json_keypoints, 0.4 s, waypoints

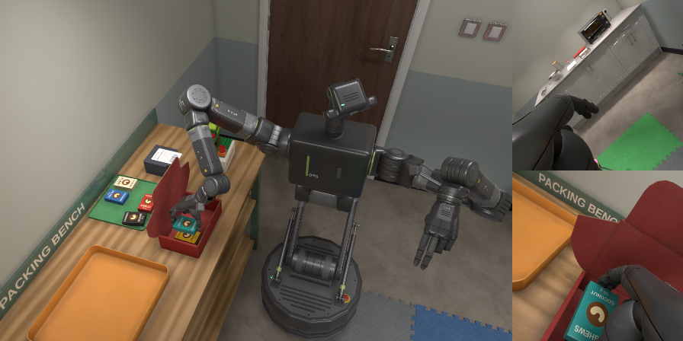R 382 -463 127, 20 0 -98, 5 -100 1, 79, tips 16 1 125, 24 94 126, 6 95 125, -10 43 56, -22 42 51. L 445 281 418, 21 -1 -98, -97 15 -21, 96, tips 15 12 123, 24 -106 124, 6 -106 125, -10 -40 66, -21 -39 60. Base. Camera 1175 45 1311, -68 -21 -70, -32 95 2
{"right": {"points": [358.6, -463.3, 244.5, 379.8, -414.1, 126.3, 384.4, -512.5, 127.3], "thumb": [15.5, 0.9, 124.5], "index": [23.8, 94.3, 125.6], "middle": [6.4, 94.5, 125.1], "ring": [-10.0, 43.4, 55.7], "little": [-21.9, 41.9, 50.6]}, "left": {"points": [419.3, 282.0, 535.0, 388.8, 289.4, 405.4, 500.8, 271.8, 430.0], "thumb": [15.2, 12.3, 123.0], "index": [24.0, -105.5, 124.3], "middle": [6.0, -106.2, 125.3], "ring": [-9.9, -39.9, 66.0], "little": [-21.2, -39.1, 59.9]}, "base": [0.0, 0.0, 0.000]}

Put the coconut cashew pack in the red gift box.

{"right": {"points": [345.4, -466.4, 224.7, 368.2, -424.9, 106.8, 371.0, -508.4, 107.6], "thumb": [16.0, 14.2, 125.2], "index": [23.5, 87.3, 126.4], "middle": [6.1, 87.4, 124.9], "ring": [-10.2, 43.7, 55.6], "little": [-21.2, 41.0, 51.3]}, "left": {"points": [419.3, 283.4, 534.8, 388.9, 290.5, 405.2, 500.9, 273.0, 429.9], "thumb": [15.2, 12.1, 123.1], "ring": [-10.0, -39.8, 65.7], "little": [-20.9, -39.2, 59.9]}, "base": [-0.1, -0.2, 0.000]}
